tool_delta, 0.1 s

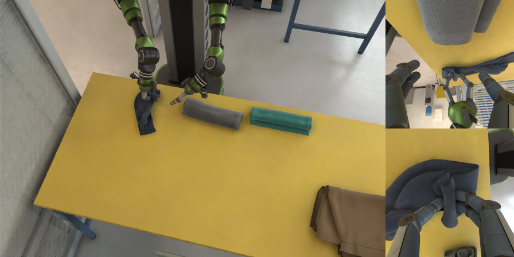R -256 1497 997, 3 100 6, 40 -7 91, 16, tips 0 -17 146, 12 16 147, -12 17 147. L -111 1452 969, -60 78 18, -43 -13 -89, 106, tips 0 62 145, 12 -61 147, -12 -61 147. Base. Camera 2328, -3 88 47, 100 3 0

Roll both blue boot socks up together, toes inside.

R500503501501500500491t500505500i500495500m500495500 L500500500500500500501t500501500i500500500m500500500 B500500500
